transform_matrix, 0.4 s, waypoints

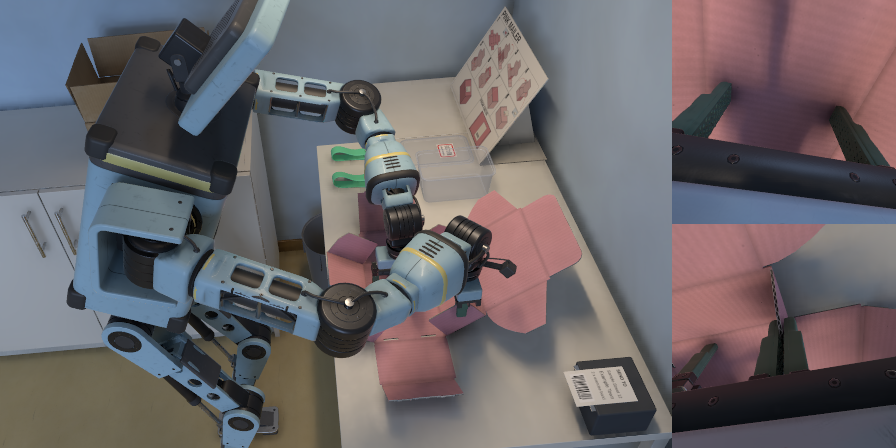R 594 -118 89, 2 1 -100, 13 -99 0, 3. L 475 5 15, 0 -1 -100, -99 -13 0, 103. Base. Camera 429 -1000 1172, -7 72 -69, 100 4 -5
right matrix: 0.992 0.127 0.024 0.594 0.126 -0.992 0.007 -0.118 0.024 -0.004 -1.000 0.089; gripper: 0.003
left matrix: 0.130 -0.992 0.001 0.475 -0.991 -0.130 -0.009 0.005 0.009 0.001 -1.000 0.015; gripper: 0.103
base: 0.000 0.000 0.000

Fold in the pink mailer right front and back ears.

right matrix: 0.992 0.128 0.006 0.532 0.128 -0.992 0.014 -0.125 0.008 -0.013 -1.000 0.083; gripper: 0.005
left matrix: 0.123 -0.992 0.009 0.475 -0.992 -0.123 -0.012 0.006 0.013 -0.007 -1.000 0.005
